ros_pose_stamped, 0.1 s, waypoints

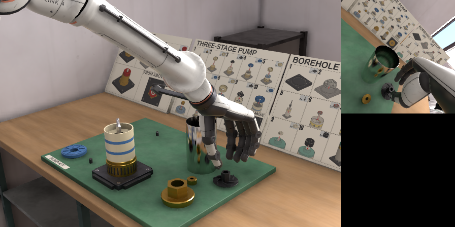R 719 -101 89, 2 -10 -99, 100 -1 2, 34, tips 21 39 177, 30 94 178, 5 94 178, -18 95 173, -39 98 155. Base. Camera -61 -712 594, 65 67 -36, 71 -71 -4
pose: {position: {x: 0.7194, y: -0.1014, z: 0.0890}, orientation: {x: 0.710, y: 0.702, z: -0.030, w: 0.044}}
gripper: {position: 0.0339}
thumb: {thumb_x: 0.0213, thumb_y: 0.0387, thumb_z: 0.1766}
index: {index_x: 0.0295, index_y: 0.0940, index_z: 0.1782}
middle: {middle_x: 0.0053, middle_y: 0.0939, middle_z: 0.1780}
ring: {ring_x: -0.0176, ring_y: 0.0949, ring_z: 0.1729}
little: {little_x: -0.0395, little_y: 0.0983, little_z: 0.1551}
base: {forward: 0.0000, left: 0.0000, turn_left: 0.000}

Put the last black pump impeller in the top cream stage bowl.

pose: {position: {x: 0.7192, y: -0.1011, z: 0.0812}, orientation: {x: 0.710, y: 0.702, z: -0.030, w: 0.044}}
thumb: {thumb_x: 0.0215, thumb_y: 0.0389, thumb_z: 0.1766}
middle: {middle_x: 0.0053, middle_y: 0.0945, middle_z: 0.1774}
little: {little_x: -0.0394, little_y: 0.0982, little_z: 0.1551}
base: {forward: 0.0004, left: 0.0001, turn_left: 0.000}
